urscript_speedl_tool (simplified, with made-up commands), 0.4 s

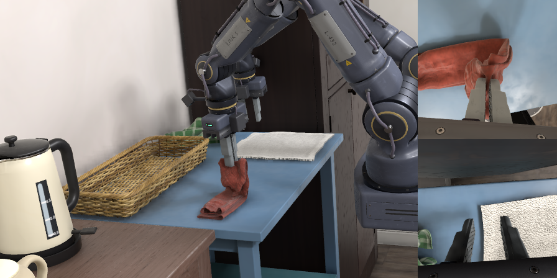R 82 497 2039, 9 99 12, 92 -4 -38, 31. L 6 462 1508, 6 99 10, 60 -12 79, 4. Base. Camera 1337, -3 26 96, 100 10 0

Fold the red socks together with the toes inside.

right: speedl(in_tool([-0.001, 0.001, -0.001, 0.00, 0.00, 0.00]), a=5)
right: rq_move(184)
left: speedl(in_tool([-0.020, -0.174, 0.044, -0.39, 0.16, -0.72]), a=5)
left: rq_move(255)
set_base([0.000, 0.000, 0.000])
